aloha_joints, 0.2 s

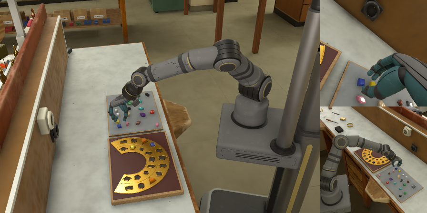R joints -61 41 -55 95 45 29 -13, 566 158 46, -3 0 -100, 100 4 -3, 23, tips 13 22 105, 20 57 106, 5 57 105. Torso joints 532. Base. Camera 155 1106 808, 20 -79 -57, -97 -23 -3
[-1.057, 0.713, -0.963, 1.665, 0.787, 0.509, -0.232, 0.28, 0.013, 0.022, 0.105, 0.020, 0.057, 0.106, 0.005, 0.057, 0.105, 0.532, 0.000, 0.000, 0.000]

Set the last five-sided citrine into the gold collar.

[-0.854, 0.693, -0.803, 1.634, 0.863, 0.449, -0.462, 0.28, 0.013, 0.022, 0.105, 0.020, 0.057, 0.106, 0.005, 0.057, 0.105, 0.532, 0.000, 0.000, 0.000]
